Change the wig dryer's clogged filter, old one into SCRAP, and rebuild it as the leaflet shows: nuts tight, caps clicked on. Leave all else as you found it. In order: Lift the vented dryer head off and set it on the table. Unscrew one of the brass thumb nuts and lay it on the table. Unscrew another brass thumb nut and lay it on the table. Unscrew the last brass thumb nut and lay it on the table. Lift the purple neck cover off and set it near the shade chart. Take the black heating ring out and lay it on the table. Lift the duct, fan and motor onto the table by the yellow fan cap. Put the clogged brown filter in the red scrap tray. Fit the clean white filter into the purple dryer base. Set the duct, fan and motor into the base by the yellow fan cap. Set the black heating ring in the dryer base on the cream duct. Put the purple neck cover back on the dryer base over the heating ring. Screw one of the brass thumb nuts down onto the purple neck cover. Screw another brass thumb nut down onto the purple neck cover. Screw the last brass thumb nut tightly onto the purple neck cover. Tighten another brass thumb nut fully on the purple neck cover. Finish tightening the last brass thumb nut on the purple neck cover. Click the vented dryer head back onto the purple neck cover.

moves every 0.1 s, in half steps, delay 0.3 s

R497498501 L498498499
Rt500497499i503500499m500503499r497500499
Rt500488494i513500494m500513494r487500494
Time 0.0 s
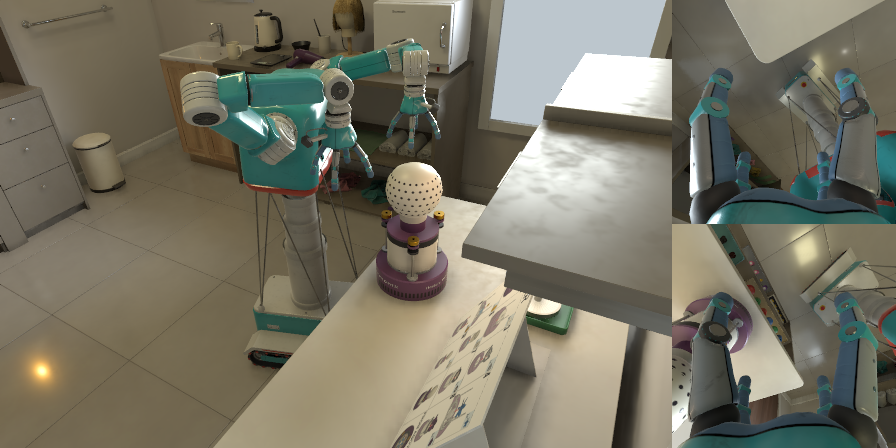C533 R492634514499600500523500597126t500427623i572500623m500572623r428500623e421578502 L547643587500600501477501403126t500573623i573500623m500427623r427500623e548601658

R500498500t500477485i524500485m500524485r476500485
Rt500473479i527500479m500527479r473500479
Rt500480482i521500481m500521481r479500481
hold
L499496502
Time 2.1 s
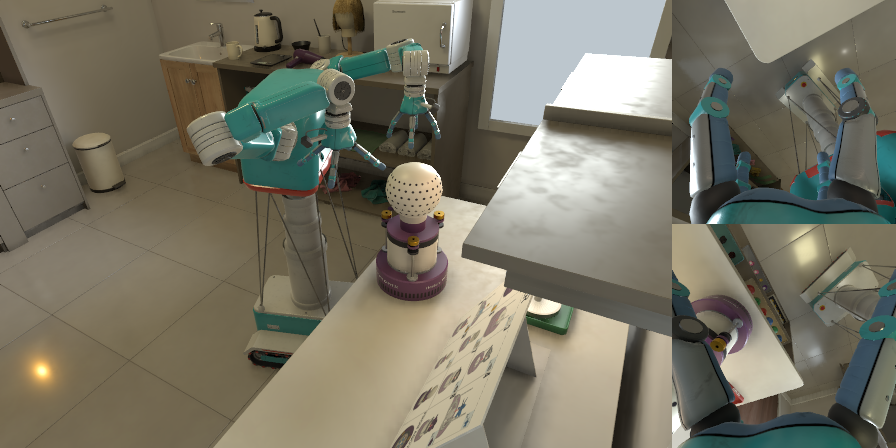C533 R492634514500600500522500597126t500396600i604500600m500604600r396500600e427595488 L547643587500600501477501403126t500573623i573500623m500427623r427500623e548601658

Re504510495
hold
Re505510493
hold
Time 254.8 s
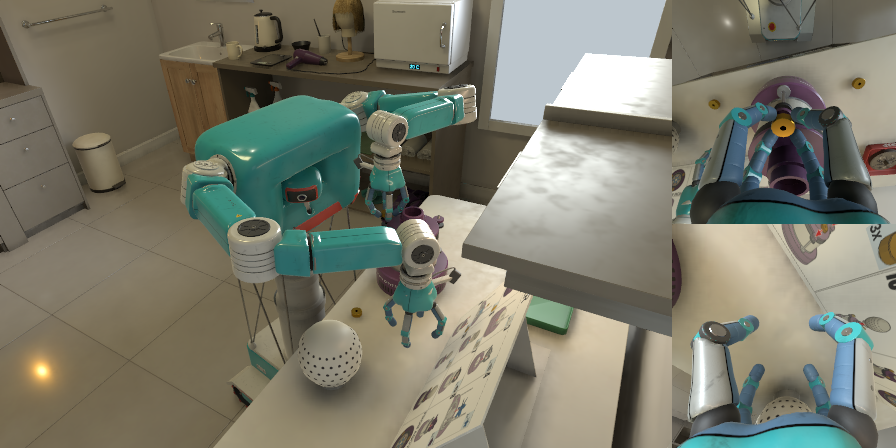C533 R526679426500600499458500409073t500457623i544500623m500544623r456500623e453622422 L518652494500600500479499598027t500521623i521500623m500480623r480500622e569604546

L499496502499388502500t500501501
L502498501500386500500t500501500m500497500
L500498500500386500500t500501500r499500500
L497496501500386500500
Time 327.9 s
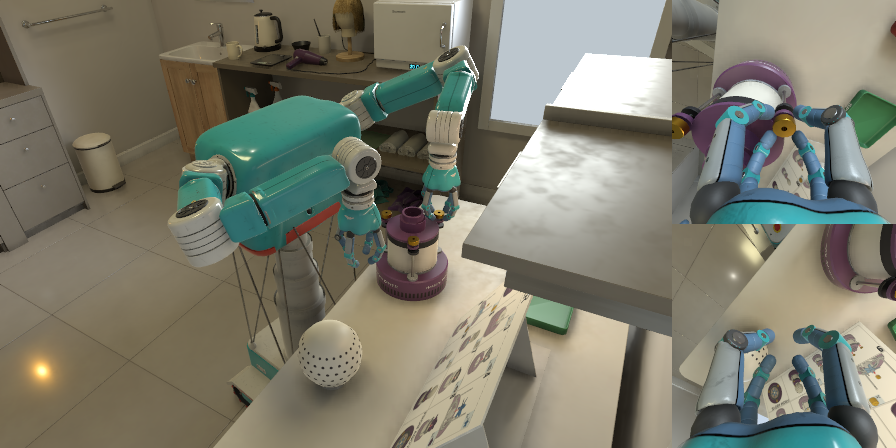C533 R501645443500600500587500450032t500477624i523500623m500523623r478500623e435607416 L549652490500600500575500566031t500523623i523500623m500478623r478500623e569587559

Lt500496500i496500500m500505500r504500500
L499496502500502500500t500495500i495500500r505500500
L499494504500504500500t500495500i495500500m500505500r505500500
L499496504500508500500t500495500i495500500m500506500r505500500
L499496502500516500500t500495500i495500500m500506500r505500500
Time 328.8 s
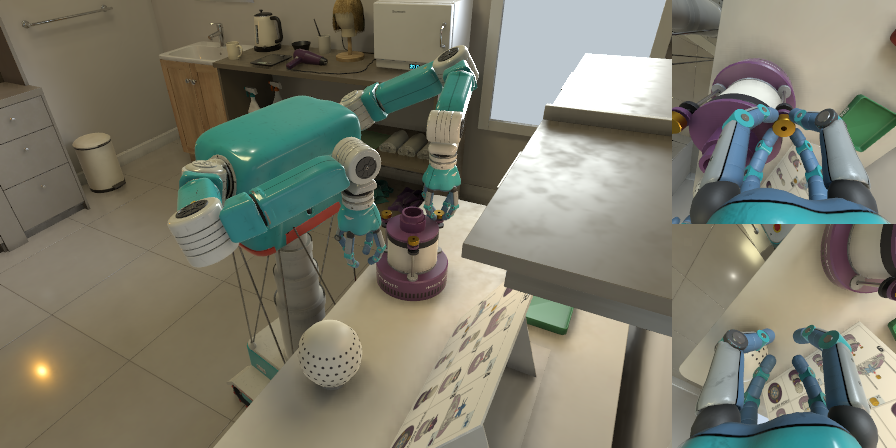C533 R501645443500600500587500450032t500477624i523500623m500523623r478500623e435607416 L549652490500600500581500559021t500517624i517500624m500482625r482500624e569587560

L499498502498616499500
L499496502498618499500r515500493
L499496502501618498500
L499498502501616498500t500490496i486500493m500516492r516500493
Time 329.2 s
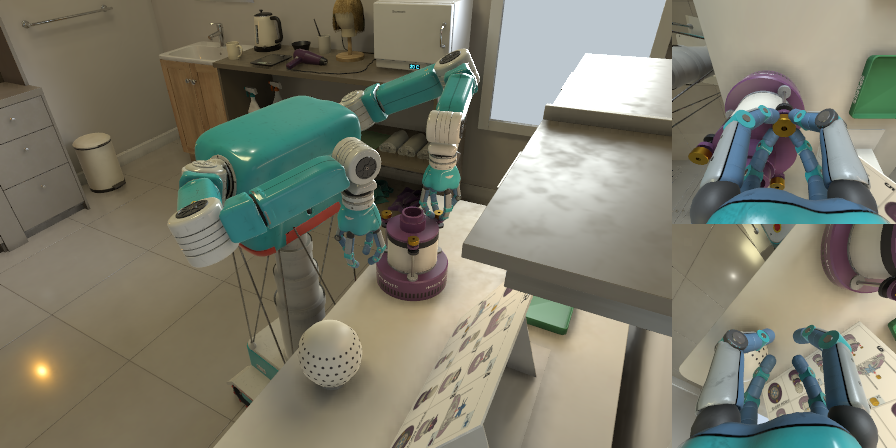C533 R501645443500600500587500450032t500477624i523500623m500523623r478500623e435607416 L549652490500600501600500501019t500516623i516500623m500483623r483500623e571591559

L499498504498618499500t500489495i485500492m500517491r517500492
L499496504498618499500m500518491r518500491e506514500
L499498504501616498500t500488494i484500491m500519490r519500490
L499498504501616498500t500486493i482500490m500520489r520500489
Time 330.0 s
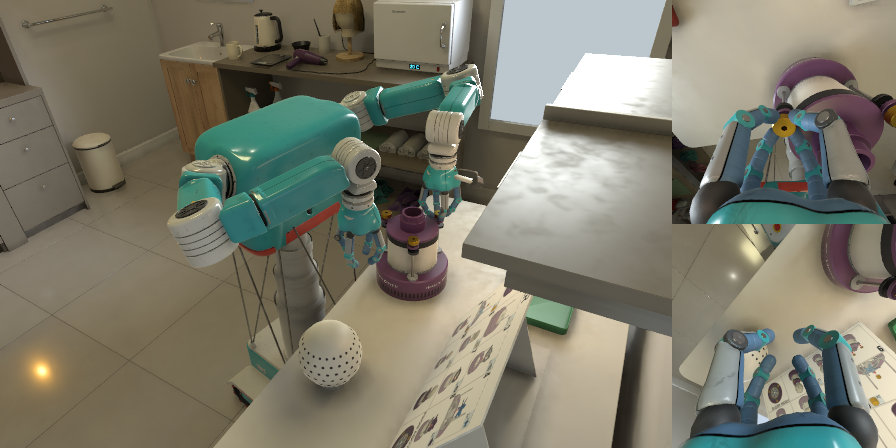C533 R501645443500600500587500450032t500477624i523500623m500523623r478500623e435607416 L549652490500600500483500402019t500516623i516500623m500484623r484500623e574600558

L500498504501618498500
L500498504501616498500e502506501
L500498504500618500500
L500498504500620500500
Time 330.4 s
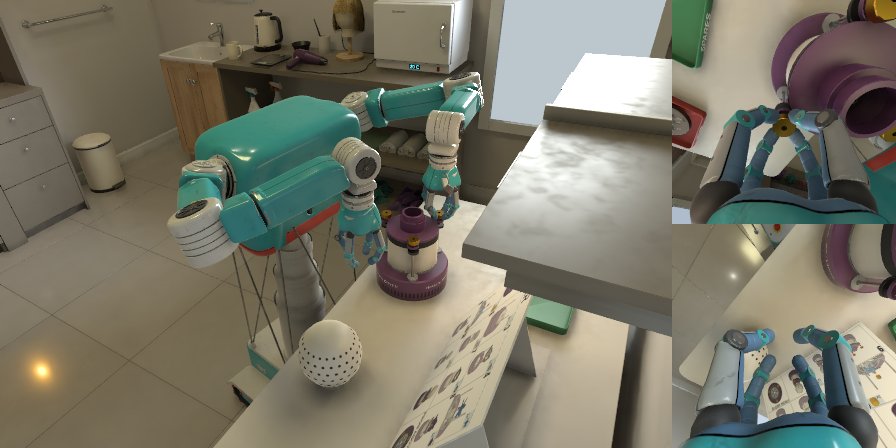C533 R501645443500600500587500450032t500477624i523500623m500523623r478500623e435607416 L549652490500600500413500451019t500516623i516500623m500484623r484500623e575604558

L500498504501618498500
L500498504499616497500
L500498504501618498500
L500498504501618498500
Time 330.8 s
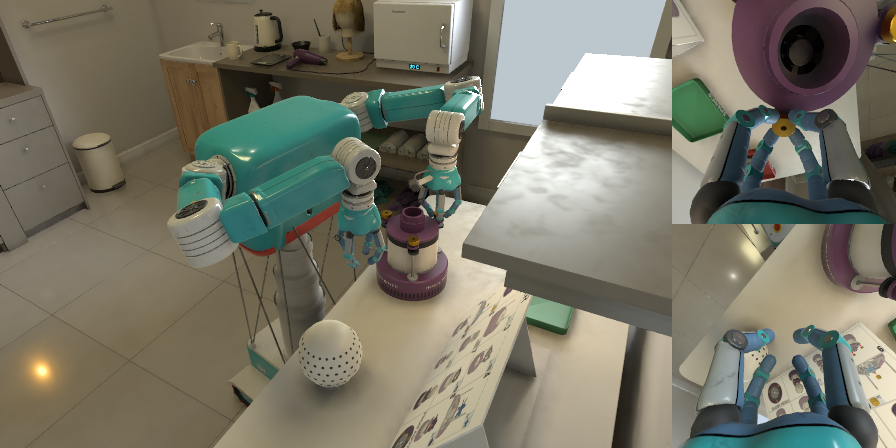C533 R501645443500600500587500450032t500477624i523500623m500523623r478500623e435607416 L549652490499600500407499537019t500516623i516500623m500484623r484500623e576606557

L501498503500618500500
L501498503500608500500
L501498503501570498500
hold
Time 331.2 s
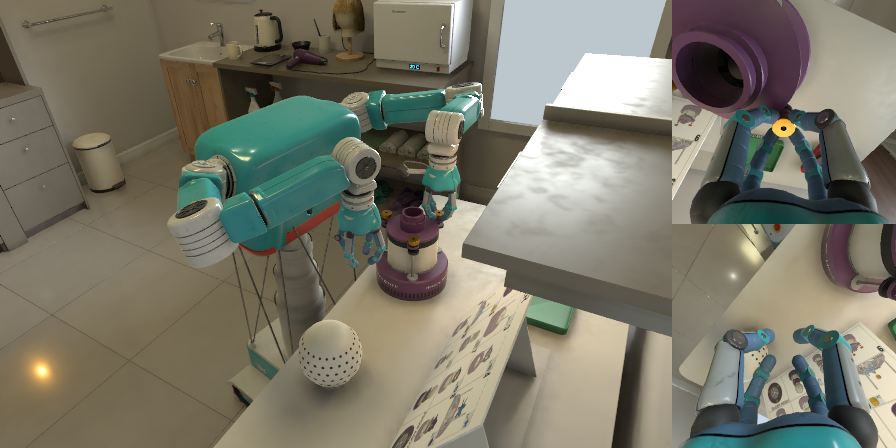C533 R500645443500600500587500450032t500477624i523500623m500523623r478500623e435607416 L549652490500600500469500595019t500515623i516500623m500484623r484500623e576609557

hold
hold
L501498503500494500500t500493497i490500495m500511495r510500496
L501498503500484500500t500501500i499500500m500501500r501500500
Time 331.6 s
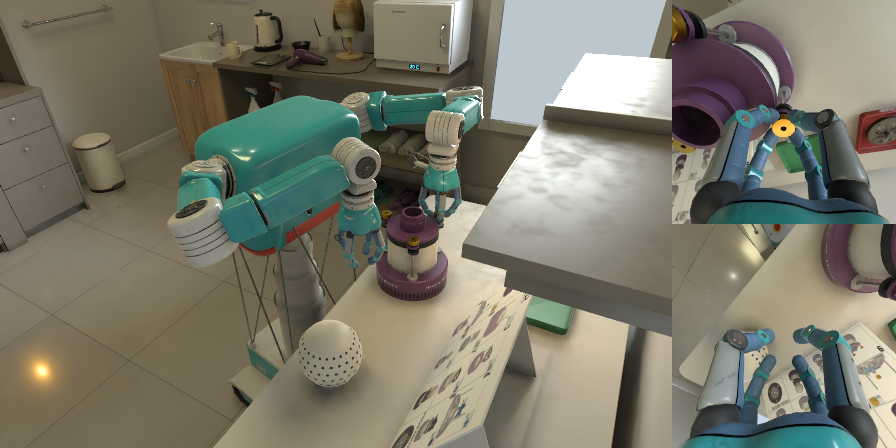C533 R500645443500600500587500450032t500477624i523500623m500523623r478500623e435607416 L549652490500600500510500599019t500515623i516500623m500484623r484500623e576610556

L501498503500466500500t500502500i501500500m500499500r499500500
L501498503500448500500t500503500i502500500m500498500r497500500
L499498502500418500500t500503499i503500499m500497499r496500499e500484506
L499498502500396500500t500504500i504500499m500496499r495500500
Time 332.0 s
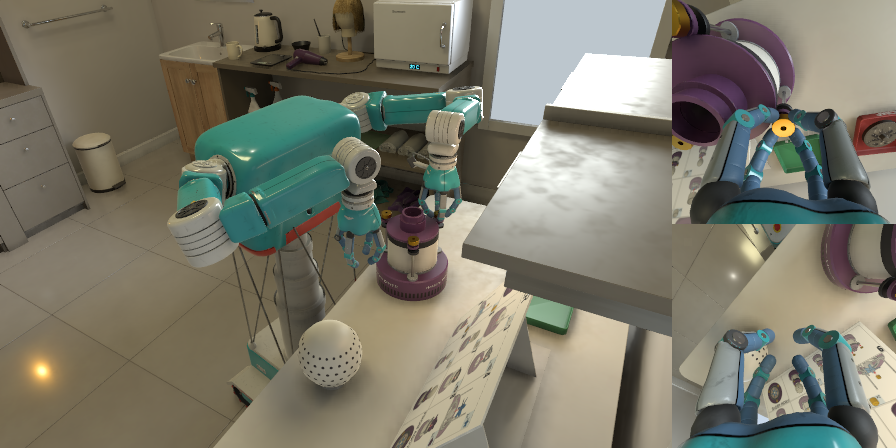C533 R500645443500600500587500450032t500477624i523500623m500523623r478500623e435607416 L549652490500600500498500600022t500517623i518500623m500482624r483500624e576610557

L497496501500384500500t500504500i504500499m500496499
L497496501499382502500i503500500m500498500
L499496502499384502500i501500500
L499498502500382500500
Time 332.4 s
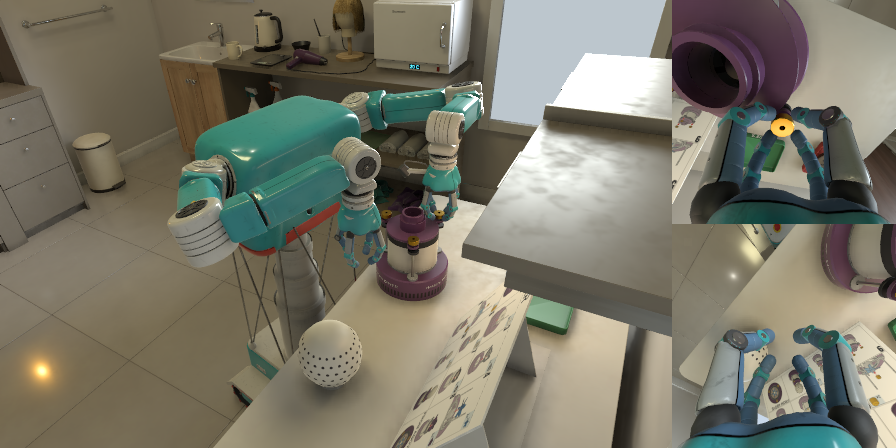C533 R501645443500600500587500450032t500477624i523500623m500523623r478500623e435607416 L549652490500600500433500574030t500521623i522500623m500478623r479500623e576607557

L497498501500382500500
L497498501500382500500
L499496502500382500500e496478505
L499496502500382500500
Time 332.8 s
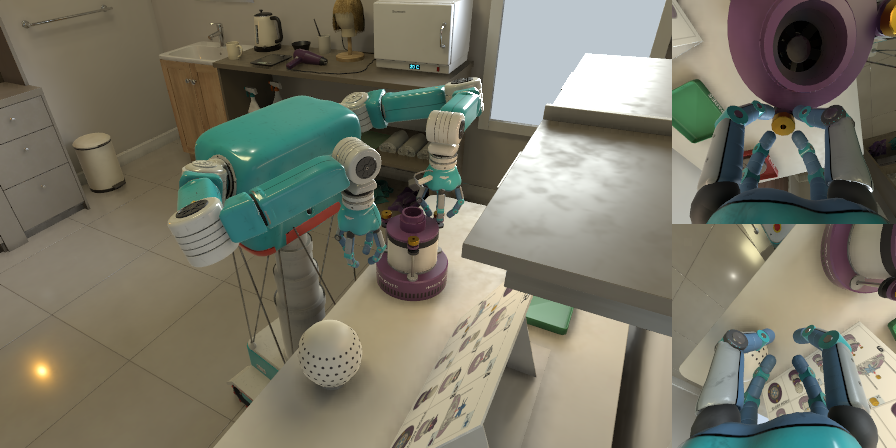C533 R501645443500600500587500450032t500477624i523500623m500523623r478500623e435607416 L549652490500600500400500496032t500523623i523500623m500477623r478500623e576605558

L497496501499384502500
L498498499499382502500
L497498501500382500500
L497496501500382500500
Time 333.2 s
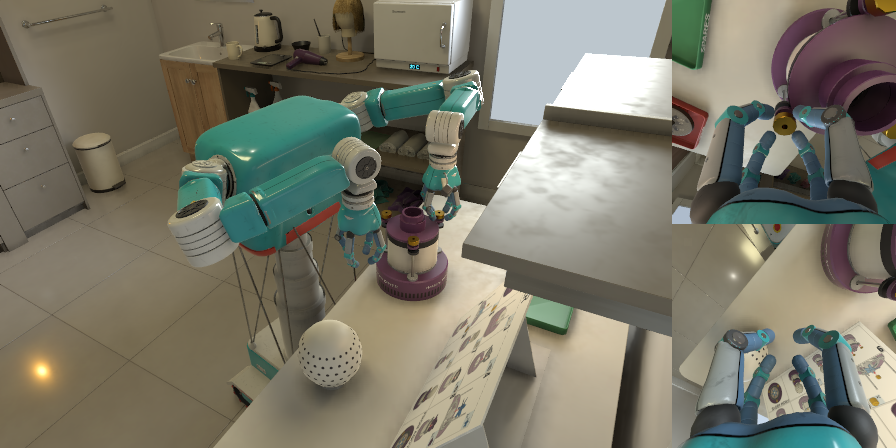C533 R500645443500600500587500450032t500477624i523500623m500523623r478500623e435607416 L549652490500600500440500420032t500523623i523500623m500477623r478500623e575601559

L499496502500382500500
L499496502500382500500e493478502
L499498502500384500500
L498496499499382502500
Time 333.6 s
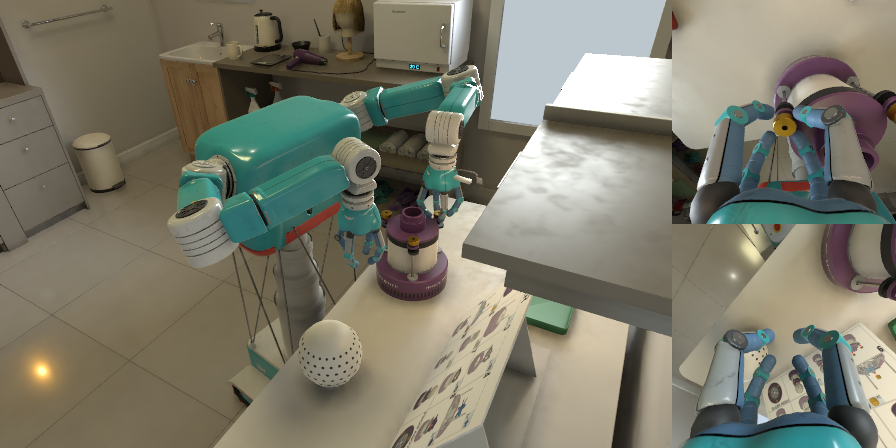C533 R501645443500600500587500450032t500477624i523500623m500523623r478500623e435607416 L549652490500600500523500403032t500523623i523500623m500477623r478500623e574598559

L497498501499382502500
L497496501500382500500
L497498501500384500500e487474499
L498496499500382500500
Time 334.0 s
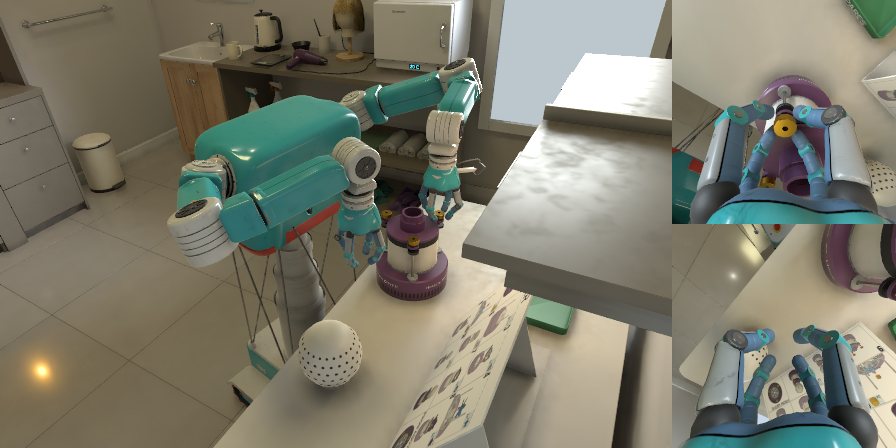C533 R501645443500600500587500450032t500477624i523500623m500523623r478500623e435607416 L549652490500600500590500456032t500523623i523500623m500477623r478500623e573594559

L499496502499382502500
L499498502499390502500
L497498501499430502500
hold
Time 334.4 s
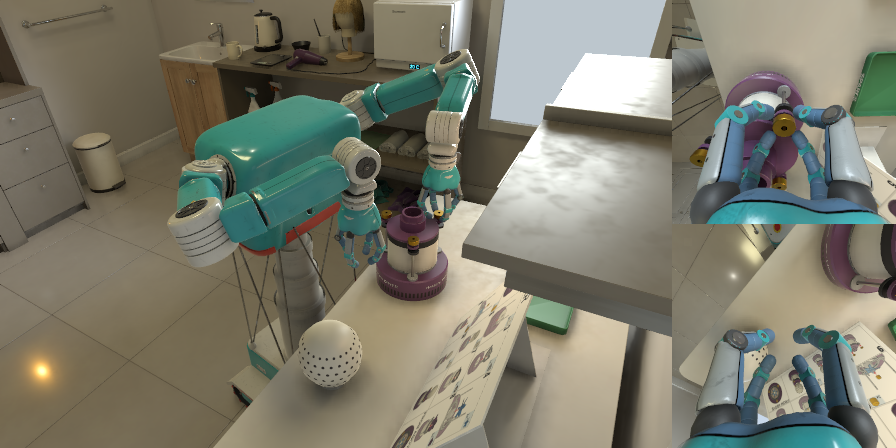C533 R501645443500600500587500450032t500477624i523500623m500523623r478500623e435607416 L549652490500600500592500540031t500523623i523500623m500478623r478500623e570588560

L499496502500496500500
hold
hold
L498498499500502500500t500497500i497500500m500504500r504500500
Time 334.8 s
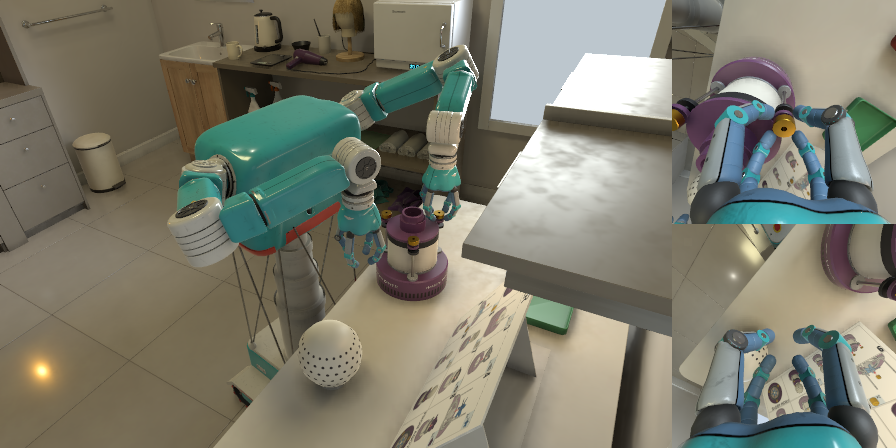C533 R501645443500600500587500450032t500477624i523500623m500523623r478500623e435607416 L549652490500600500575500567032t500523623i523500623m500478623r478500623e569587560

L496498499500506500500t500496500i496500500m500505500r505500500
L497498501500510500500t500496501m500505500r505500500
L499498502500514500500t500496501i496500501m500505500r506500500
L499496502501528498500t500495500i496500501m500505500r503500500
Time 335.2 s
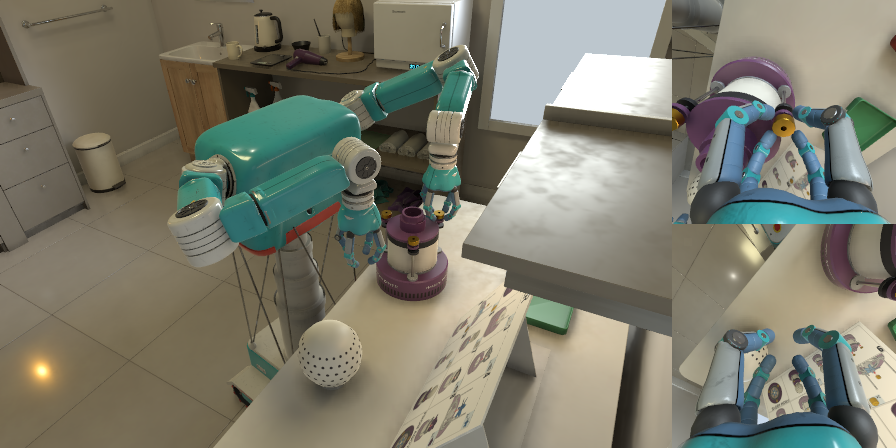C533 R501645443500600500587500450032t500477624i523500623m500523623r478500623e435607416 L549652490500600500576500565027t500520623i521500623m500480623r480500623e569587559

L497498501501548498500t500499499i496500500m500501499r500500499
L497498501500578500500i494500499r500500499
L499498502500604500500t500493497i493500496m500509496r510500496
L499498502498614499500t500488495i488500494m500515494r516500493
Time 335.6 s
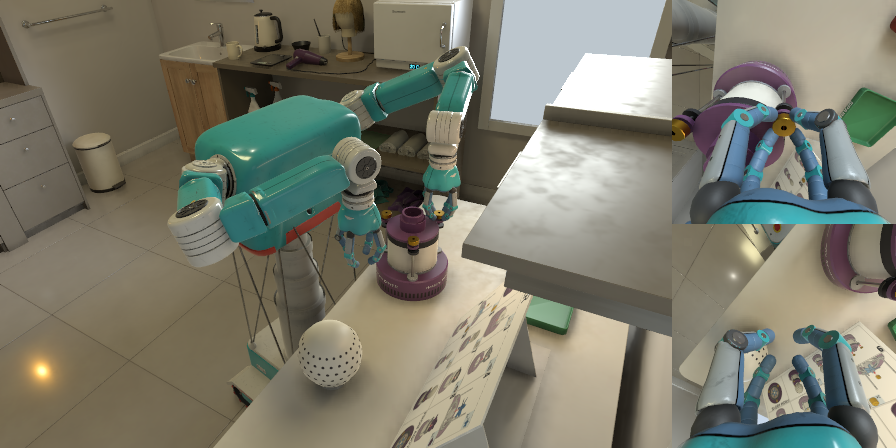C533 R501645443500600500587500450032t500477624i523500623m500523623r478500623e435607416 L549652490500600500588500547022t500518624i518500624m500483624r482500624e570588559

L497498501499616497500t500488495i487500493m500516493r518500492
L499496502501618498500i486500493
L499496502501618498500r516500493e504512500
L499498502498618499500
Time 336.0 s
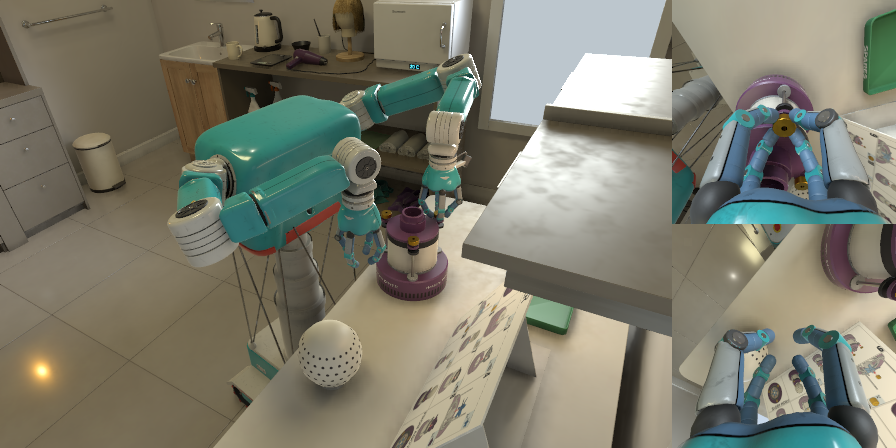C533 R501645443500600500587500450032t500477624i523500623m500523623r478500623e435607416 L549652490500600500595500468020t500517623i516500623m500484623r483500623e572593559

L499496502498618499500
L499498502501618498500
L499498502501616498500
L499498502500618500500
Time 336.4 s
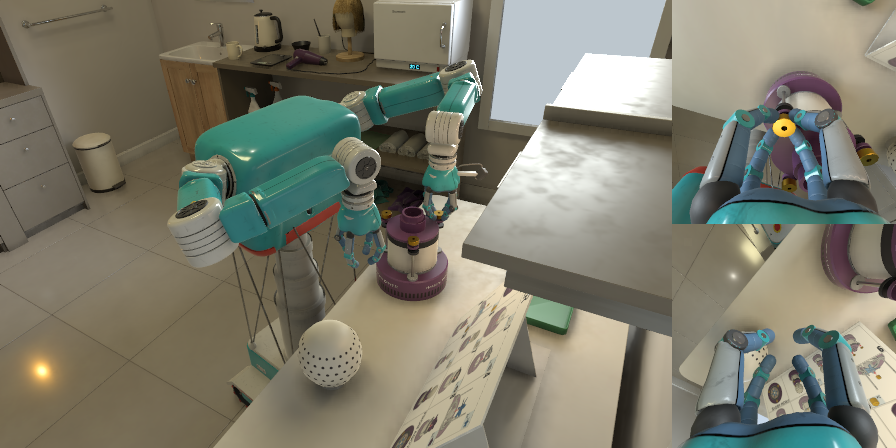C533 R501645443500600500587500450032t500477624i523500623m500523623r478500623e435607416 L549652490500600500535500406020t500517623i516500623m500484623r483500624e574597559

L499498502500620500500
L499498502499618497500m499515493r516500492
L499498502499618497500t500488494m499516492r517500491
L499498502500618500500t500489495m499515493r516500492e503510499
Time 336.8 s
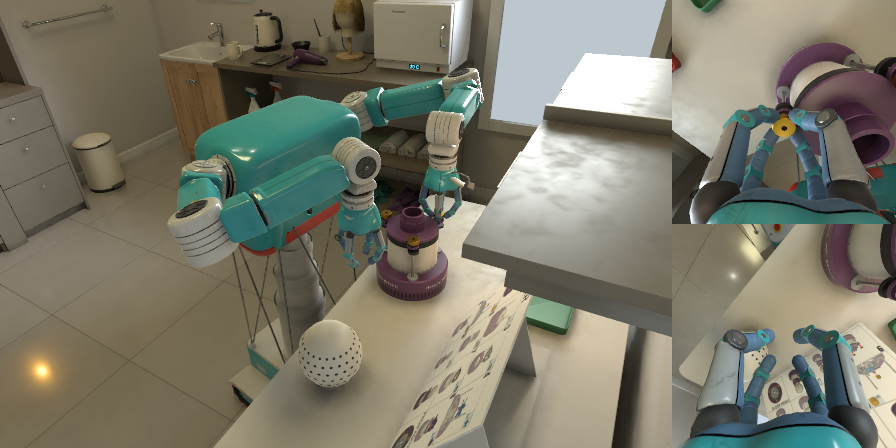C533 R501645443500600500587500450032t500477624i523500623m500523623r478500623e435607416 L549652490500600500451500413020t500517623i516500623m500484623r483500624e575601558

L499498502500618500500m499515493
L499498502498618499500t500487494i485500492m499517492r517500491
L499498502499618497500t500489495i487500494m499515493r515500493
L499498502501618498500m499515493
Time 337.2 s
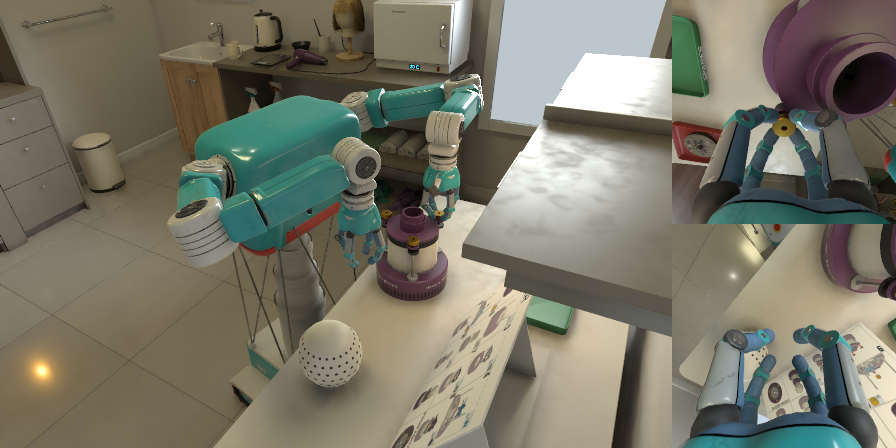C533 R501645443500600500587500450032t500477624i523500623m500523623r478500623e435607416 L549652490500600500402500482020t500517623i517500623m500484623r484500623e576604558

L499498502501618498500m499515493
L499498504500620500500i486501493m499515493
L499498504500618500500t500487494i484501492m499517491r517501491
L499498502500616500500t500486493i482501490m499519490r519501490
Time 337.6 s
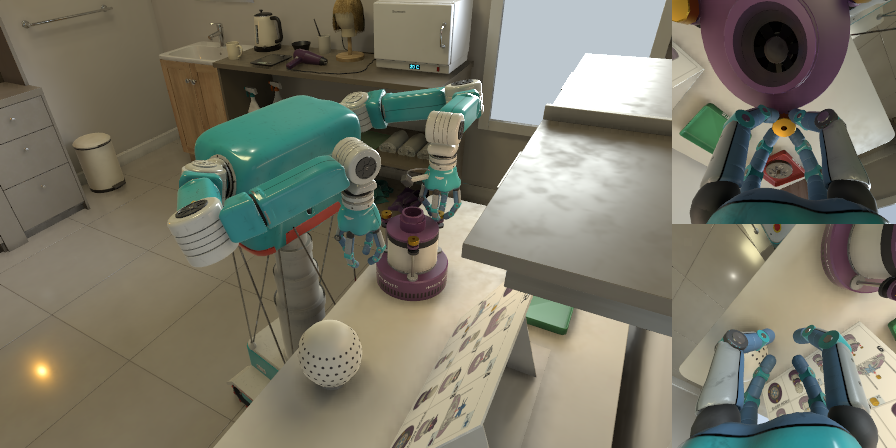C533 R501645443500600500587500450032t500477624i523500623m500523623r478500623e435607416 L549652490500600500424500564020t500517623i517500623m500484623r484500623e576607557

L499498502501612498500t500485492i480501489m499521488r521501488
L499498502501570498500m499521488
L499498504500526500500t500487494i484501492m499518491r518501491
Lt500489495i487501493m499515493r515501493
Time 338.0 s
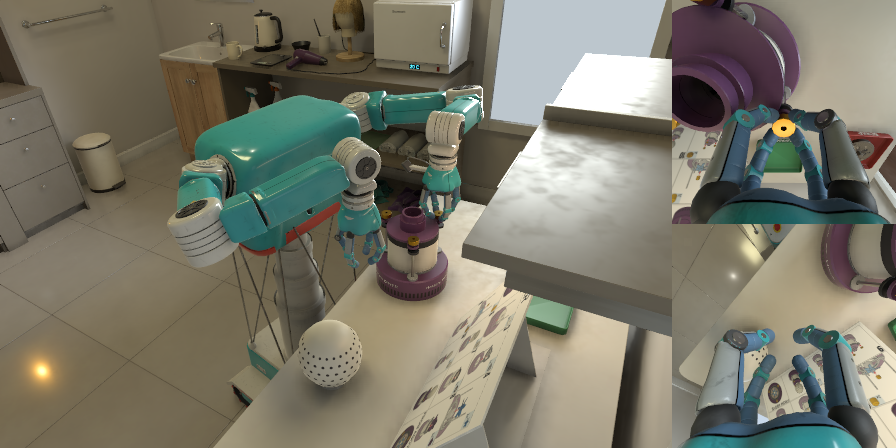C533 R501645443500600500587500450032t500477624i523500623m500523623r478500623e435607416 L549652490500600500499500600019t500516623i516500623m500484623r484500623e576610556

Li486501493m499516492r516501492
L499498502500498500500t500491496i488500495m499513494r513500494
L499498502500494500500t500497498i496500498m500505498r505500498
L499498502500486500500t500501500i501500500m500499500r499500500
L499498502500468500500t500502500i502500500m500498500r498500500
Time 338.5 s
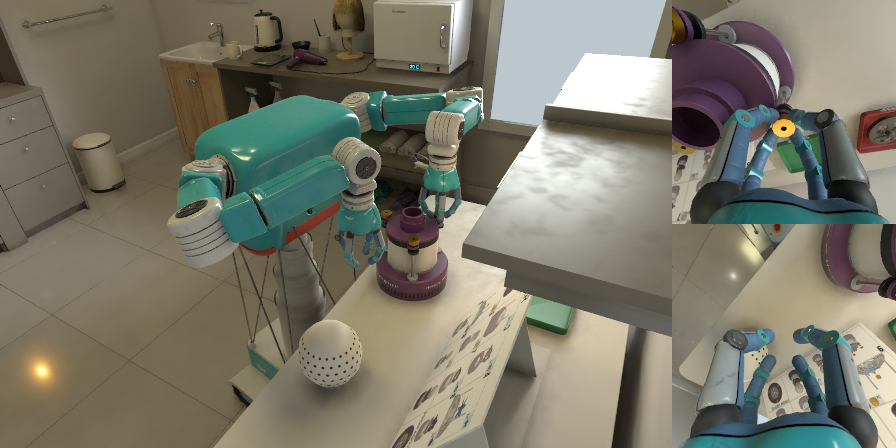C533 R501645443500600500587500450032t500477624i523500623m500523623r478500623e435607416 L549652490500600500511500599019t500516623i516500623m500484624r484500623e576611556

L499498502500448500500t500503500i503500500m500497500r497500500e500490504
L499498502500420500500t500504500i504500500m500496500r496500500
L497496501500396500500t500504500i504500500m500495500r495500500
L497496501499386502500m500497500
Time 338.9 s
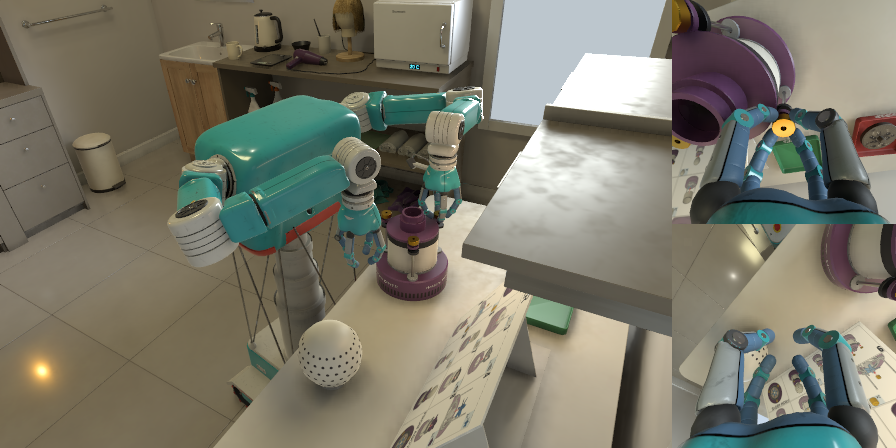C533 R501645443500600500587500450032t500477624i523500623m500523623r478500623e435607416 L549652490500600500493500600024t500518624i519500623m500481624r482500624e576610557

L497496501499384502500r498500500
L497498501500382500500e497482503
L497498501500382500500
L499496502500382500500
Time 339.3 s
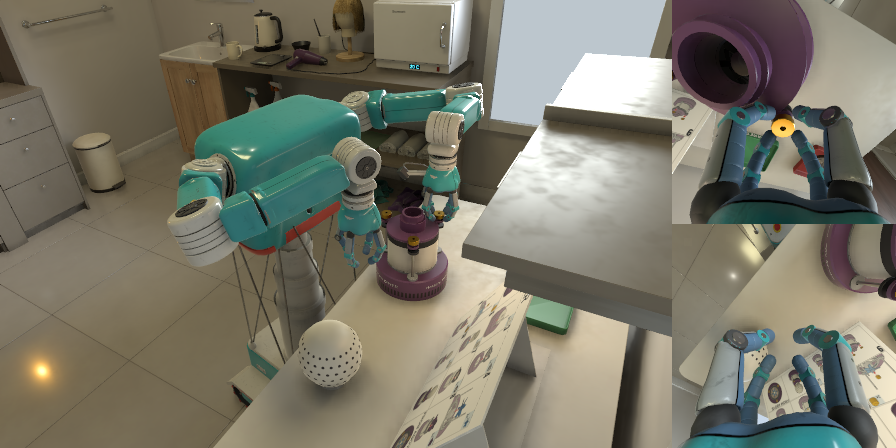C533 R501645443500600500587500450032t500477624i523500623m500523623r478500623e435606416 L549652490500600500426500567032t500522624i522500623m500477624r477500624e576608557

L499496502499382502500
L499496502499382502500
L497496501500382500500
L498498499500382500500
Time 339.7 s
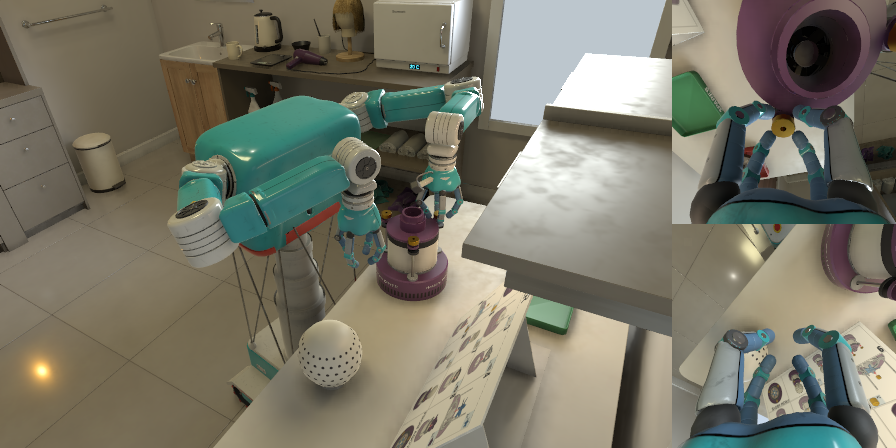C533 R501645443500600500587500450032t500477624i523500623m500523623r478500623e435607416 L549652490500600500401500485032t500523624i523500623m500477624r477500624e576604558

L498498499500382500500e495480502
L499498502500382500500
L497496501500384500500
L497496501499382502500
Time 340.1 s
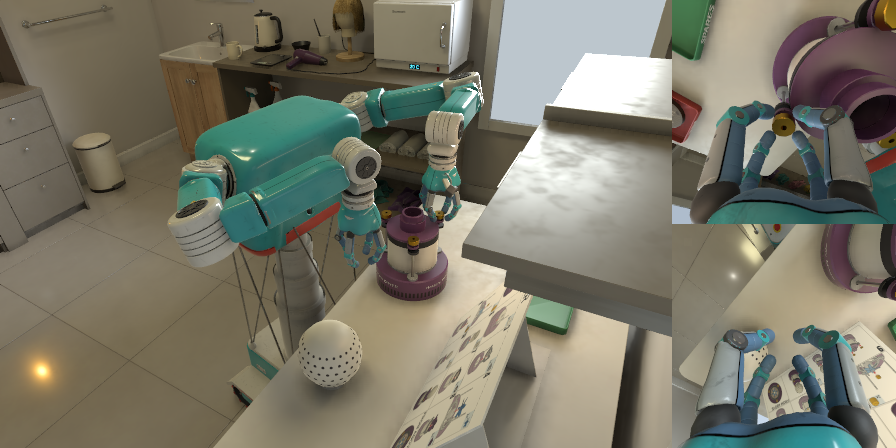C533 R501645443500600500587500450032t500477624i523500623m500523623r478500623e435607416 L549652490500600500449500414032t500522623i523500623m500477624r477500624e575601558

L499496502499380502500
L499498502500382500500e493480502
L496498499500382500500
L498496499500384500500
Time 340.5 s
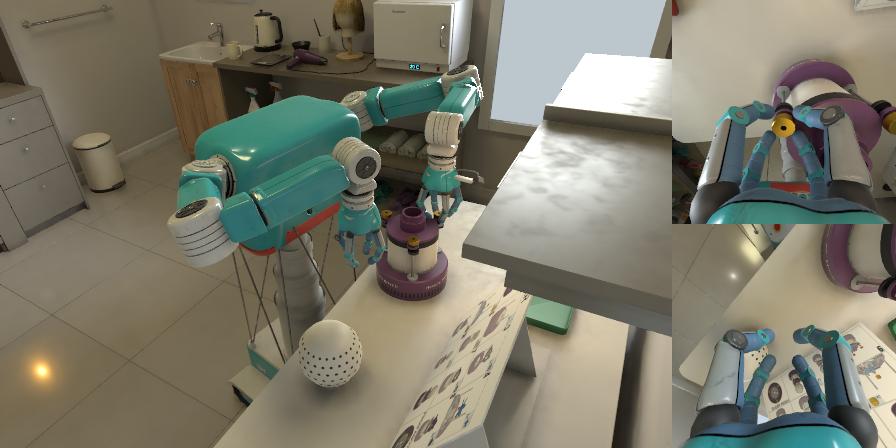C533 R501645443500600500587500450032t500477624i523500623m500523623r478500623e435607416 L549652490500600500533500406032t500522623i523500623m500477624r478500623e574597559

L499496502499384502500
L499496502499382502500e488474502
L497498501499380502500
L497496501502382501500
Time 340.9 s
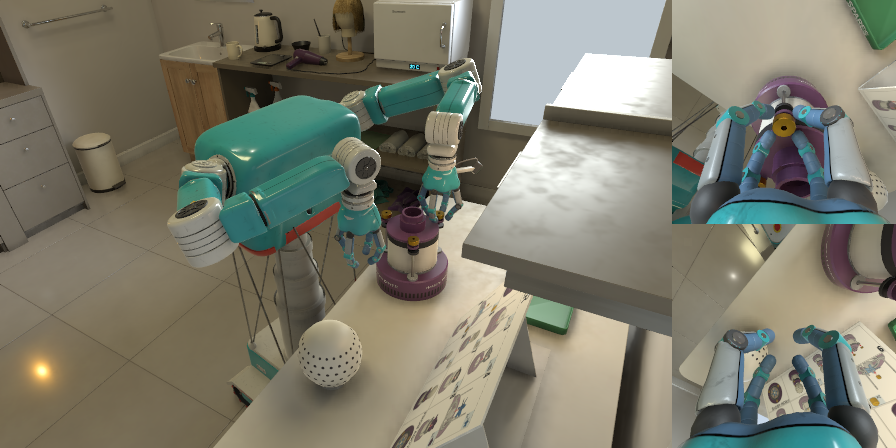C533 R501645443500600500587500450032t500477624i523500623m500523623r478500623e435607416 L549652490500600500594500465032t500522623i523500623m500477624r477500624e572593559

L499498502502392501500
L496498499500432500500m500498500
L497498501500474500500
hold
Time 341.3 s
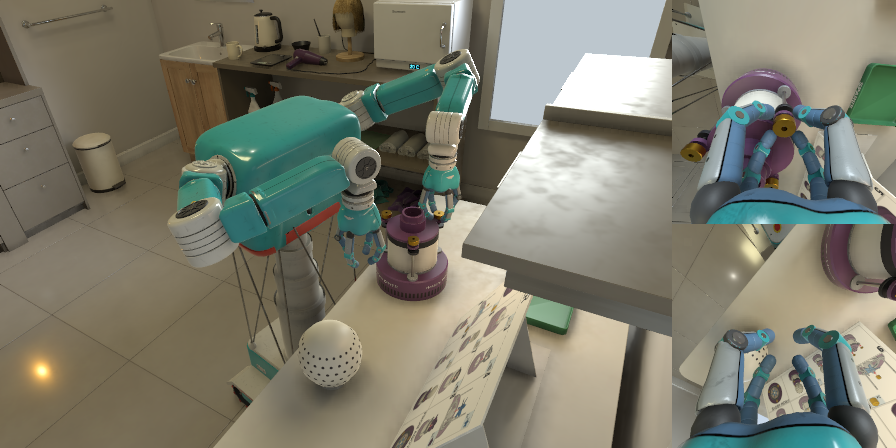C533 R501645443500600500587500450032t500477624i523500623m500523623r478500623e435607416 L549652490500600500587500550031t500522623i523500623m500478624r477500624e570588559

hold
L498496499500504500500t500495500i495500500m500505500r505500500
L500494500500506500500t500494500i494500500m500506500r506500500
L499496502500508500500t500494500m500506500r506500500
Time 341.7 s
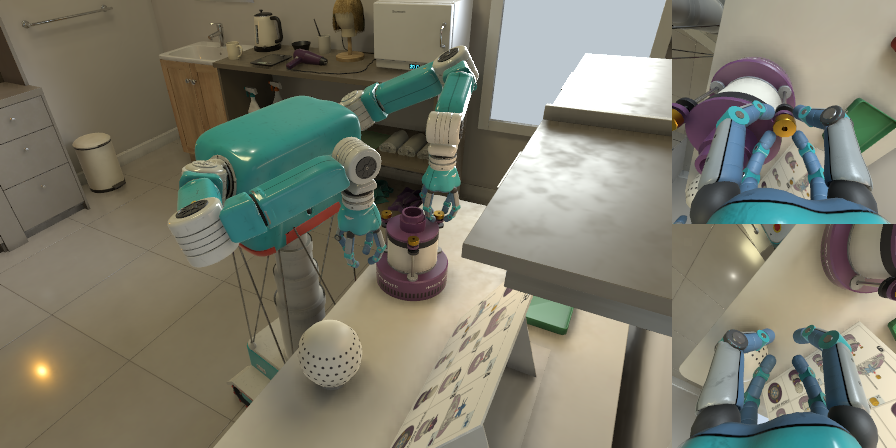C533 R501645443500600500587500450032t500477624i523500623m500523623r478500623e435607416 L549652490500600500574500567032t500522623i523500623m500477624r477500624e569587559

L499498502500514500500t500494500i494500500m500506500r506500500
L497498501500530500500t500500499i494500499m500506499r502500499
L497498501498548499500t500495497i494500497m500507497r507500497
L499498502498572499500t500488493i485500491m500516491r517500491
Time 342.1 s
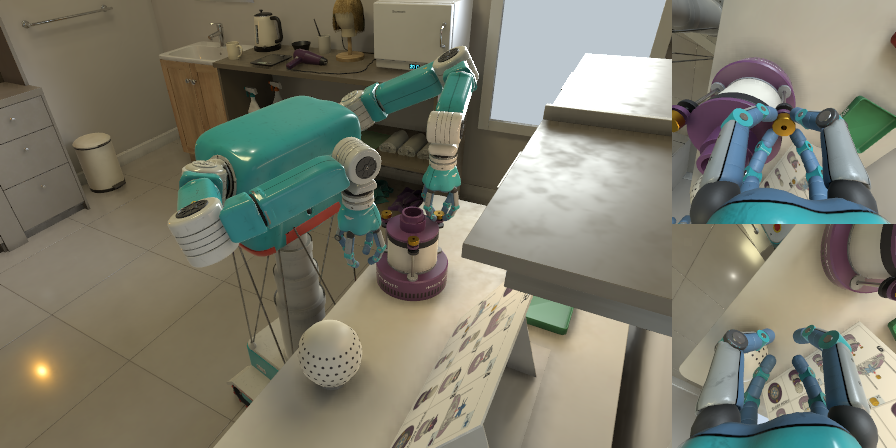C533 R501645443500600500587500450032t500477624i523500623m500523623r478500623e435607416 L549652490500600500578500563023t500518624i518500624m500482624r482500624e570588559

L499498502501592498500t500482491i478500486m500523486r524500486
L499496502501602498500t500482491i477500486m500524485r525500485
L499496502499604497500
L499496502498604499500
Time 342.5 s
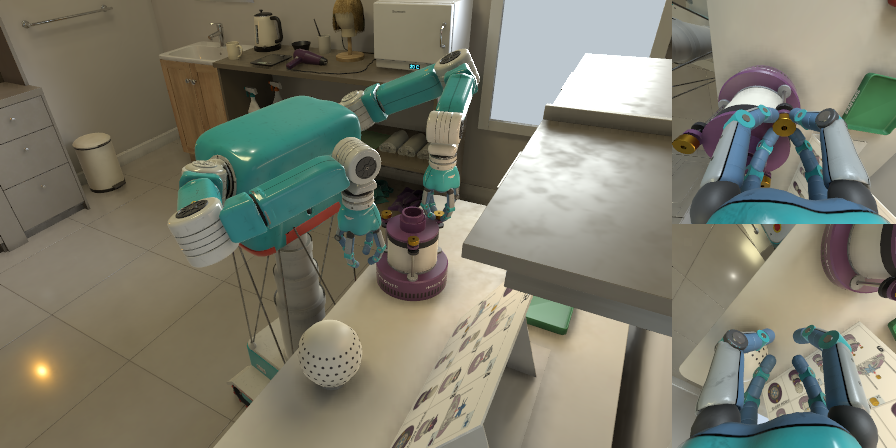C533 R501645443500600500587500450032t500477624i523500623m500523623r478500623e435607416 L549652490500600500597500524020t500516623i516500623m500484623r483500623e571591559

L499496502500604500500
L499496502501604498500t500483490e504514495
L497496501501604498500
L499496502500604500500
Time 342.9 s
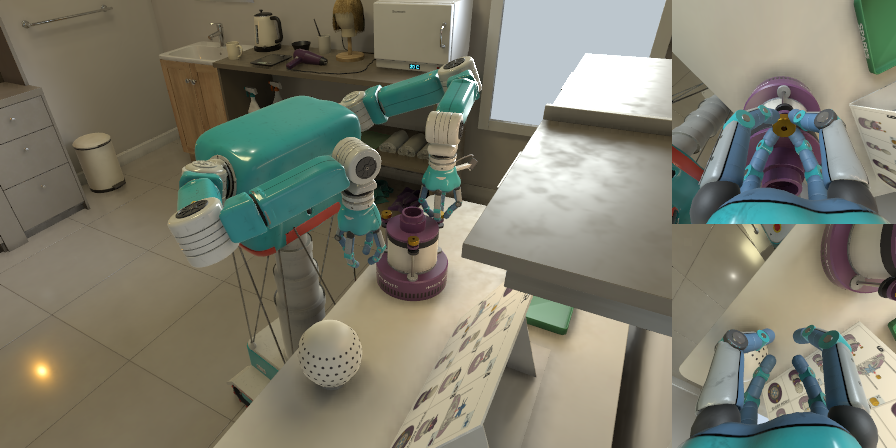C533 R501645443500600500587500450032t500477624i523500623m500523623r478500623e435607416 L549652490500600500586500449019t500516623i516500623m500484623r484500623e573595559

L499496502498604499500
L499496502498606499500
L499496502501604498500
L499496502501604498500e503510499
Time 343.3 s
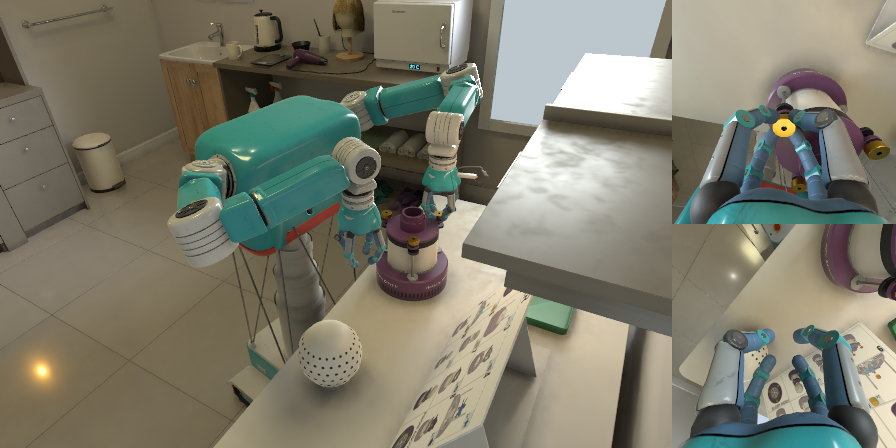C533 R501645443500600500587500450032t500477624i523500623m500523623r478500623e435607416 L549652490500600500526500403019t500516623i516500623m500484623r484500623e574599559

L499496502500606500500
L499496502498604499500
L499496502498604499500
L499496502501604498500
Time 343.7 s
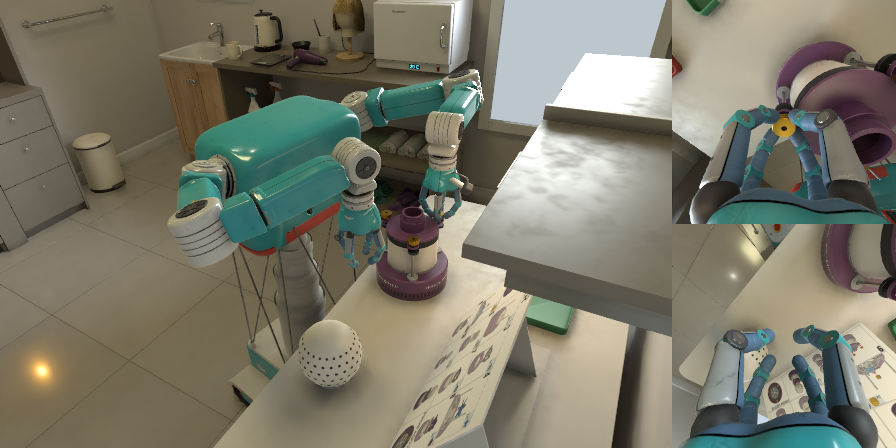C533 R501645443500600500587500450032t500477624i523500623m500523623r478500623e435607416 L549652490500600500450500413019t500516623i516500623m500484623r484500623e575602558

L499496502501606498500
L499498502498604499500
L499496502498604499500
L499496502501604498500e501508498
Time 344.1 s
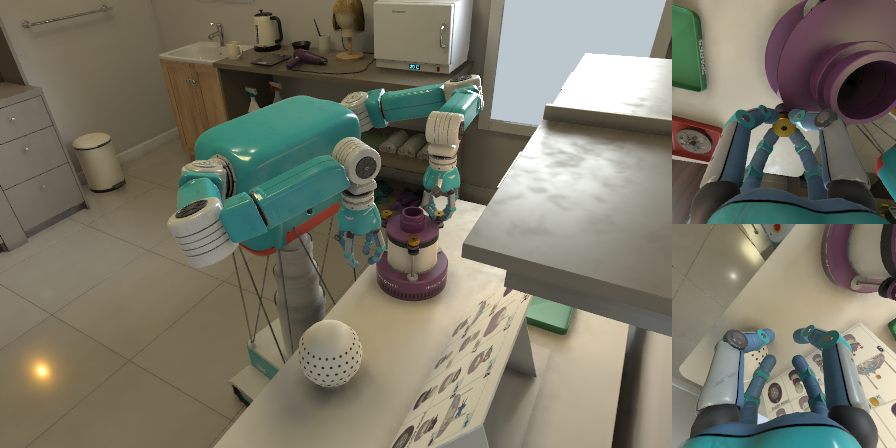C533 R501645443500600500587500450032t500477624i523500623m500523623r478500623e435607416 L549652490500600500404500473019t500516623i516500623m500484623r484500623e576605557

L499498502501604498500
L499498502500606500500
L499498502500606500500
L499498502500606500500
